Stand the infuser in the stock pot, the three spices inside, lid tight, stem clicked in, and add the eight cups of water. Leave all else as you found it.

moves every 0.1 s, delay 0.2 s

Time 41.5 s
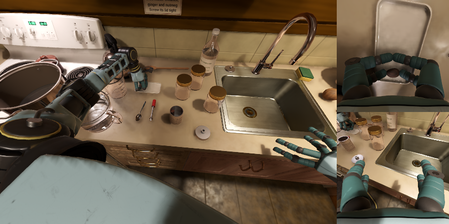C556 R602603292473547584595500530112t519434631i519566631m481566631r481434631e598581172 L462645394520598500501500400000t519506608i519493608m481480607r481520606e425582322 E527556

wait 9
L499500500
L499495500
L500486499
L503477495e489492500
L512469484500500499500m500502500
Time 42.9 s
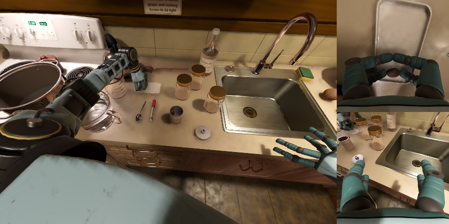C556 R602603292473547584595500530112t519434631i519566631m481566631r481434631e598581171 L462644393520598500501500400000t519506608i519493608m481480608r481521607e425582321 E527556

L521465474500500498500
L529463466500501497500
L534463462
L537467458499501497500
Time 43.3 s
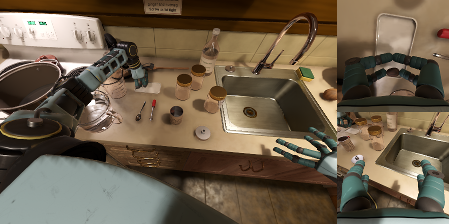C556 R602603291473547584595500530112t519434631i519566631m481566631r481434631e598581171 L468633387522598501501501400000t519506608i519493608m481480608r481521608e418580319 E527556

L540474456499501497500
L542483454499501497500
L543492452499501497500
L543498451
